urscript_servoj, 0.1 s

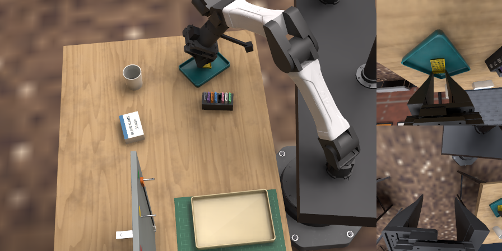R joints -30 6 90 85 88 -29, 272 -441 1015, 0 4 -100, 3 100 4, 75. L joints 46 46 72 42 117 51, 447 -37 849, 55 9 -83, -17 99 0, 28. Camera 335 1003 2224, 8 -51 -86, -100 -8 -5
servoj([-0.5290, 0.1028, 1.5639, 1.4915, 1.5353, -0.5042]) # right
rq_move(0) # right
servoj([0.8099, 0.7946, 1.2593, 0.7325, 2.0497, 0.8879]) # left
rq_move(160) # left

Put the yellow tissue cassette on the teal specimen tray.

servoj([0.8105, 0.7985, 1.2971, 0.6733, 2.0710, 0.8821]) # left
rq_move(164) # left
